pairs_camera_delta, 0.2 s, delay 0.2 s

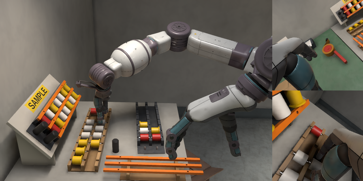R -164 135 1320, -1 98 18, 2 -18 98, 20, tips 22 30 153, 23 86 154, 8 54 93. L 156 134 641, 0 91 42, 100 2 -4, 119, tips 22 14 152, 30 -130 154, 6 -130 154. Base. Camera 726, 0 -91 -42

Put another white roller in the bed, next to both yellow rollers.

R: position x=+0 y=+10 z=+1 rotation rx=+0.0 ry=+0.0 rz=+0.1 grip=-7 thumb thumb_x=+0 thumb_y=+4 thumb_z=+0 index index_x=+0 index_y=-6 index_z=+0 middle middle_x=+0 middle_y=+0 middle_z=+0 | L: position x=+0 y=+0 z=+0 | base forward=+0 left=+0 turn_left=+0.0
